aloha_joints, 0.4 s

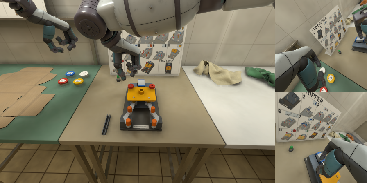R joints 152 13 -107 97 86 -100 129, 744 53 123, -1 0 -100, 64 -77 0, 12, tips 22 35 153, 23 81 155, 9 54 93. L joints -21 121 66 92 106 -58 1, 823 337 194, 0 0 -100, -87 50 0, 8, tips 24 -38 133, 26 -78 136, 8 -54 93. Torso joints 277. Base. Camera 266 2 391, 80 2 -60, 2 -100 0
[-0.361, 2.110, 1.157, 1.612, 1.850, -1.007, 0.011, 0.06, 0.024, -0.038, 0.133, 0.026, -0.078, 0.136, 0.008, -0.054, 0.093, 2.656, 0.229, -1.873, 1.700, 1.497, -1.754, 2.245, 0.10, 0.022, 0.035, 0.153, 0.023, 0.081, 0.155, 0.009, 0.054, 0.093, 0.277, 0.000, 0.000, 0.000]

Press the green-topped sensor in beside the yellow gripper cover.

[-0.363, 2.111, 1.157, 1.611, 1.850, -1.005, 0.011, 0.06, 0.024, -0.038, 0.134, 0.026, -0.078, 0.135, 0.008, -0.054, 0.093, 2.636, 0.229, -1.885, 1.665, 1.415, -1.651, 2.085, 0.10, 0.021, 0.035, 0.153, 0.023, 0.081, 0.155, 0.008, 0.054, 0.093, 0.278, 0.000, 0.000, 0.000]
